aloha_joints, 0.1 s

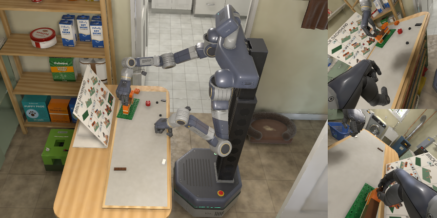R joints 6 64 -48 55 74 -75 -46, 585 48 963, 0 9 -100, 19 98 9, 5, tips 15 36 124, 23 60 125, 6 53 124, -10 43 56, -22 42 51. L joints 93 30 -68 124 59 -99 -28, 360 271 947, 0 0 -100, -82 57 0, 23, tips 16 -20 106, 17 -73 107, 6 -43 74, -10 -40 66, -21 -39 59. Torso joints 592. Base. Camera 398 1504 2253, -2 -74 -67, -100 -1 4
[1.618, 0.519, -1.179, 2.170, 1.023, -1.719, -0.483, 0.24, 0.016, -0.020, 0.106, 0.017, -0.073, 0.107, 0.006, -0.043, 0.074, -0.010, -0.040, 0.066, -0.021, -0.039, 0.059, 0.106, 1.124, -0.835, 0.964, 1.294, -1.310, -0.803, 0.05, 0.015, 0.036, 0.124, 0.023, 0.060, 0.125, 0.006, 0.053, 0.124, -0.010, 0.043, 0.056, -0.022, 0.042, 0.051, 0.592, 0.000, 0.000, 0.000]

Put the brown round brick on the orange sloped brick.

[1.621, 0.518, -1.179, 2.172, 1.024, -1.721, -0.484, 0.24, 0.016, -0.021, 0.107, 0.017, -0.073, 0.107, 0.006, -0.043, 0.074, -0.010, -0.040, 0.066, -0.021, -0.039, 0.060, 0.110, 1.134, -0.853, 0.963, 1.310, -1.308, -0.795, 0.00, 0.017, 0.051, 0.119, 0.021, 0.048, 0.120, 0.006, 0.052, 0.125, -0.010, 0.043, 0.056, -0.022, 0.042, 0.051, 0.592, 0.000, 0.000, 0.000]
